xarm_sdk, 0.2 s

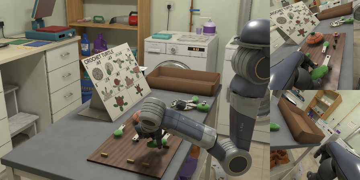R 325 -380 46, 28 -20 -94, 77 -54 34, 27, tips 15 18 124, 15 75 125, 6 44 74, -10 40 66, -21 39 60. L 358 282 53, -8 -29 -95, -85 52 -9, 15, tips 15 -27 124, 15 -69 125, 6 -45 63, -10 -43 56, -22 -42 51. Base. Camera -176 1064 597, 59 -73 -35, -78 -63 0
right.set_servo_cartesian([325.0, -379.7, 45.9, 160.1, 0.3, 55.1])
right.set_gripper_position(236)
right.move_thumb(15.3, 17.9, 124.3)
right.move_index(15.2, 75.5, 125.3)
right.move_middle(6.5, 43.6, 73.7)
right.move_ring(-9.8, 40.0, 65.8)
right.move_little(-21.1, 38.9, 59.7)
left.set_servo_cartesian([357.8, 281.6, 52.8, -174.8, -17.0, -123.0])
left.set_gripper_position(136)
left.move_thumb(15.2, -26.7, 124.0)
left.move_index(14.7, -68.8, 125.2)
left.move_middle(6.5, -45.3, 62.8)
left.move_ring(-10.1, -43.0, 56.0)
left.move_little(-21.8, -41.6, 51.4)
base.move(0.0, 0.0, 0.0)

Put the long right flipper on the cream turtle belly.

right.set_servo_cartesian([325.0, -379.8, 45.9, 160.1, 0.3, 55.1])
right.set_gripper_position(237)
right.move_thumb(15.3, 17.8, 124.3)
right.move_index(15.2, 76.3, 125.3)
right.move_middle(6.5, 43.6, 73.8)
right.move_ring(-9.9, 40.1, 65.7)
right.move_little(-20.9, 38.8, 59.8)
left.set_servo_cartesian([362.4, 260.8, 59.9, -172.0, -10.4, -120.8])
left.set_gripper_position(0)
left.move_thumb(17.1, -46.3, 118.1)
left.move_index(17.5, -49.7, 119.9)
left.move_middle(6.5, -45.0, 62.7)
left.move_ring(-10.4, -42.4, 56.2)
left.move_little(-21.1, -40.8, 52.0)
